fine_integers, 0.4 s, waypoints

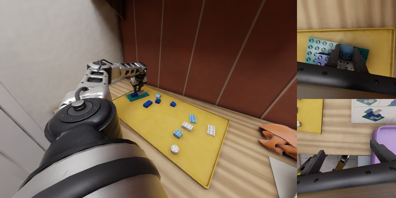R 327 -91 247, 27 22 -94, 64 -77 0, 110. L 331 742 35, -3 38 -92, 100 9 0, 30. Base. Head 62 34. Camera 81 78 418, 39 74 -55, 88 -47 0
32729,-9128,24673,-28000,-10196,-5060,11000,33091,74236,3504,-19036,-20918,-3810,3047,0,0,0,10848,5886

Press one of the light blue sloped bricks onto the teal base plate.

32766,-9065,24704,-28003,-10198,-5055,11000,33056,74201,2694,-19150,-20832,-3877,0,8,1,-4,10844,5887
